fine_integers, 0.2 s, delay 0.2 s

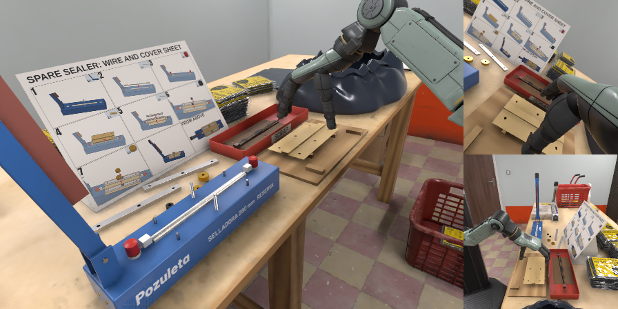R 435 432 85, -8 7 -99, 42 91 3, 114, tips 19 -11 148, 27 122 150, 5 123 150, -16 124 146. Base. Camera -239 406 352, 83 28 -48, 27 -96 -9
43521,43205,8543,-6570,-29714,-728,11439,1917,-1101,14805,2741,12166,15025,483,12330,14975,-1581,12425,14583,0,0,0

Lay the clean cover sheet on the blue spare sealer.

43775,43080,7531,-6627,-29713,-775,11446,1921,-1113,14834,2751,12318,15006,490,12311,15050,-1583,12404,14588,16,-5,0
